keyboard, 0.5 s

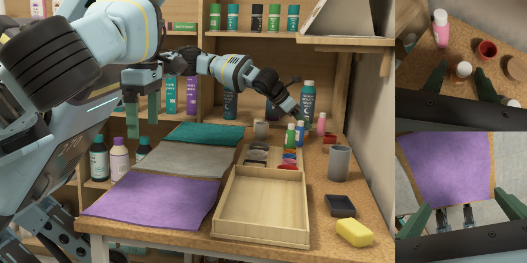R -109 217 800, 0 100 0, -22 0 -98, 110. L 376 341 1313, 71 71 2, 4 -1 -100, 48. Base. Camera 397, 0 27 96, 100 -2 0

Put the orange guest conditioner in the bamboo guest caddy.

L> d4 f4
